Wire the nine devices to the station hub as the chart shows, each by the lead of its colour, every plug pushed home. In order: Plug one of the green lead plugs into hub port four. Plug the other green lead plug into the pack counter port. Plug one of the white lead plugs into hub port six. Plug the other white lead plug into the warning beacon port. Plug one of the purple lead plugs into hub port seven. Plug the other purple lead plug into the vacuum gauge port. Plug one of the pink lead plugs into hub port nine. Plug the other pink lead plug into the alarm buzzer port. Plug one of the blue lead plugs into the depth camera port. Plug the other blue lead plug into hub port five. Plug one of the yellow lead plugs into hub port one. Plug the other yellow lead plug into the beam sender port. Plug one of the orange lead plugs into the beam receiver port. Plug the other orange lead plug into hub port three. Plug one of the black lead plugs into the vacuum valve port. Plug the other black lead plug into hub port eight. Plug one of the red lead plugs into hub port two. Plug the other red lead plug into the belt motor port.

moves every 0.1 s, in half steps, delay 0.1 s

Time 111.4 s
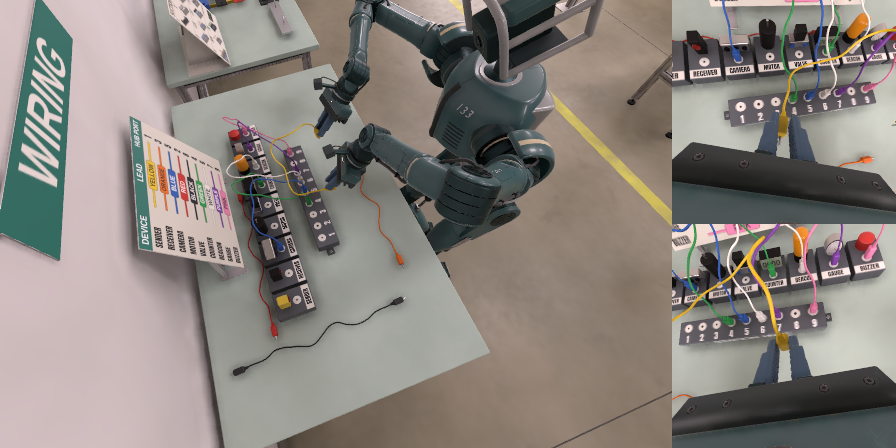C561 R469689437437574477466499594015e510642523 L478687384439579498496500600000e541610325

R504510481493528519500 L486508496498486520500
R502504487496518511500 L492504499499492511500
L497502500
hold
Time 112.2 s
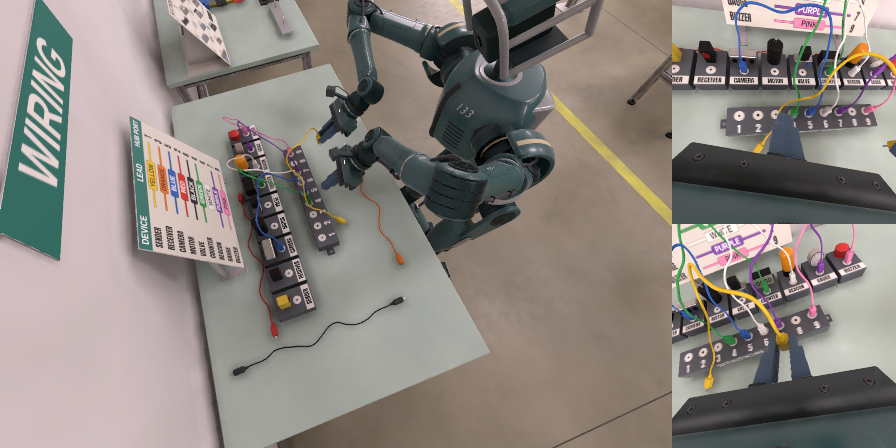C561 R470691434428568484479500598015e505643517 L476688383433574493489500599000e538611327

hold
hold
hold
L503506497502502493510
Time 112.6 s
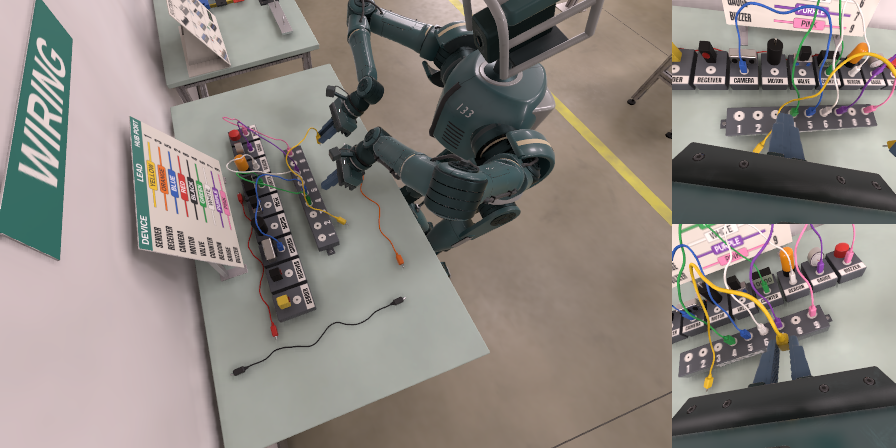C561 R470691434428568484479500598015e505643517 L476688383433574493490500599000e538611327

L507514496501504483508
L509522492501504476500
L509524492501506470500
L512528492501506467506
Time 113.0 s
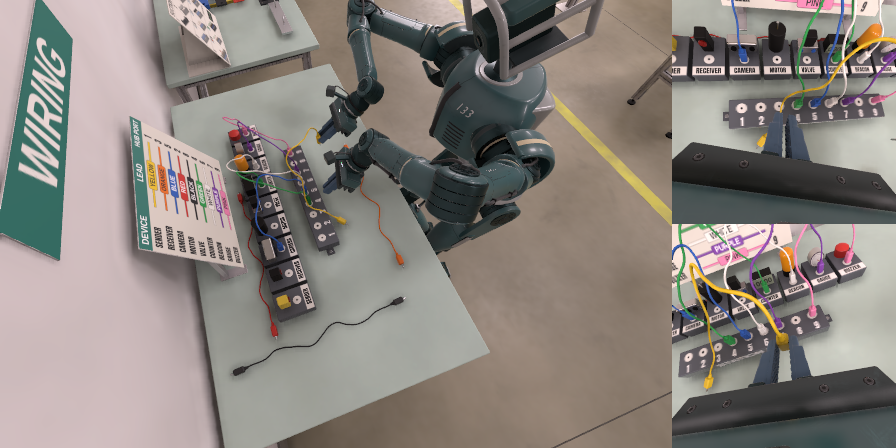C561 R470691434428568484479500598015e505643517 L478692382446584496493501600006e539612325

L514530491503506466510
L514530491502508465500
L514528491500508466505
L514528491500508466500
